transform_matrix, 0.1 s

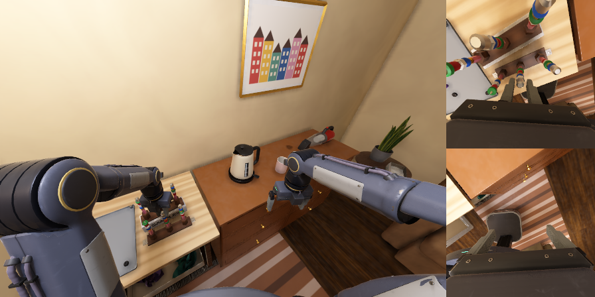R 364 -254 1063, 0 0 -100, 0 -100 0, 110. L 423 237 961, -1 0 -100, -8 -100 0, 25. Base. Camera 59 -5 1568, 80 -4 -60, -5 -100 0
right matrix: 1.000 -0.003 0.004 0.364 -0.003 -1.000 -0.005 -0.254 0.004 0.005 -1.000 1.063; gripper: 0.110
left matrix: 0.997 -0.081 -0.012 0.423 -0.081 -0.997 -0.002 0.237 -0.011 0.003 -1.000 0.961; gripper: 0.025
base: 0.000 0.000 0.000

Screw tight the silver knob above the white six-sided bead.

right matrix: 1.000 -0.003 0.004 0.364 -0.003 -1.000 -0.005 -0.253 0.004 0.005 -1.000 1.063
left matrix: 0.931 0.364 -0.011 0.423 0.364 -0.931 -0.007 0.238 -0.012 0.002 -1.000 0.961
